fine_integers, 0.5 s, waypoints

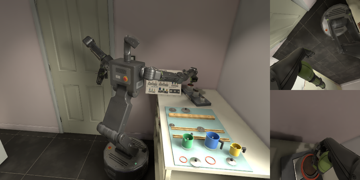R 695 -413 93, 0 1 -100, 100 0 0, 0, tips 18 38 106, 19 52 108, 6 44 65, -10 42 58, -22 41 52. L 26 380 161, -88 -37 -30, -21 -25 94, 96, tips 15 12 123, 21 -106 124, 4 -106 125, -13 -107 122, -28 -104 102. Base. Camera -1056 -831 785, 75 51 -42, 57 -82 2
69459,-41267,9332,-22154,-22227,-130,0,1763,3764,10628,1945,5174,10815,647,4449,6472,-998,4177,5764,-2161,4149,5209,2565,37974,16143,17220,-9658,-8976,9600,1504,1199,12309,2110,-10567,12423,401,-10621,12530,-1255,-10690,12154,-2815,-10437,10222,0,0,0

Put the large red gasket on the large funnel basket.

69698,-41087,9321,-22149,-22225,-123,4,1838,4165,10420,1939,4816,10556,647,4457,6474,-1049,4128,5836,-2075,4074,5258,2562,37981,16139,17213,-9657,-8975,9600,1503,1199,12309,2110,-10565,12424,402,-10619,12530,-1255,-10692,12154,-2815,-10436,10223,-10,4,1
